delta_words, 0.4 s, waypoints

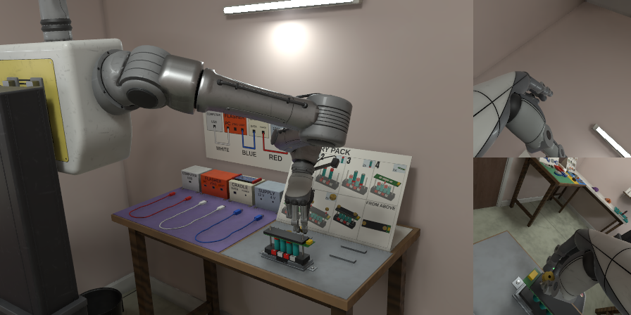R 157 536 1164, 0 100 0, -40 0 -92, 13, tips 16 35 134, 26 64 136, 6 64 135, -11 47 60. L -431 54 1621, 92 -17 36, 39 36 -84, 104, tips 9 10 133, 25 -112 135, 7 -113 135, -11 -113 131. Base. Camera 662, -2 27 96, 100 6 0

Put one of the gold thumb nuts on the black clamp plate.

R down 5 away 2 tipnear 1 tipright 1 close 13t500514495i498492498m500495498r500500500 L right 0 tipaway 0 B500500500
